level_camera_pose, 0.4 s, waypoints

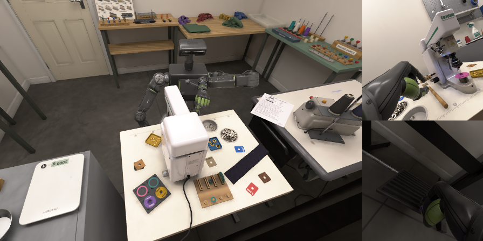R -60 1319 656, 11 99 -9, 27 -12 -96, 0, tips 21 44 80, 17 48 124, 6 44 74, -10 40 66, -22 39 60. L 119 649 686, -23 65 -73, -10 73 68, 4, tips 15 -33 125, 16 -61 126, 6 -44 74, -10 -40 66, -22 -39 60. Base. Camera 1515, 3 73 68, 100 -4 0
R485830414511599491527488404000t500500500i500500500m500500500r500500500l500500500 L530662421477565427490573568004t500500500i500500500m500500500r500500500l500500500 B500500500

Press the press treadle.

R485832414511599491527488404000i500499500m500500501
